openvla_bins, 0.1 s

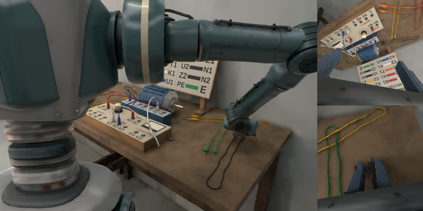R 339 105 888, 44 36 82, 82 20 -53, 20. L -402 -269 826, 43 68 60, -15 -60 79, 110. Base. Camera 456, 0 -93 -37

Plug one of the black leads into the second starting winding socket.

128 131 129 128 128 128 47 128 128 128 128 128 128 255 128 128 128
